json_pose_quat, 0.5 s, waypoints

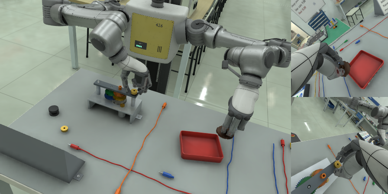R 597 65 127, 2 0 -100, -38 92 -1, 28, tips 15 28 134, 26 72 135, 7 73 135, -11 43 71. L 673 403 128, 0 0 -100, -100 10 0, 9, tips 16 -37 134, 26 -63 136, 7 -61 135, -11 -46 63. Camera 1286 244 648, -78 -15 -61, -27 96 11
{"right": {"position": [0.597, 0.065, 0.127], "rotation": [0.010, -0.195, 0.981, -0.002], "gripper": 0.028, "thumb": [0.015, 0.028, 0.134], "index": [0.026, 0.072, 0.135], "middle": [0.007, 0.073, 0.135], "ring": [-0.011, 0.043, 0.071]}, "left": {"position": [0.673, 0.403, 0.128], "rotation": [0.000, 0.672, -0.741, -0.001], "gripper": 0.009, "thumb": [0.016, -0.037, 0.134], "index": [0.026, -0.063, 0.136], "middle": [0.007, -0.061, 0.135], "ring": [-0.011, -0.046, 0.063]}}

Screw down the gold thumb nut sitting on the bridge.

{"right": {"position": [0.595, 0.064, 0.126], "rotation": [0.000, -0.427, 0.904, 0.001], "thumb": [0.014, 0.028, 0.133]}, "left": {"rotation": [0.001, 0.672, -0.741, -0.001], "gripper": 0.000, "thumb": [0.018, -0.044, 0.132], "index": [0.025, -0.058, 0.134], "middle": [0.007, -0.058, 0.134]}}
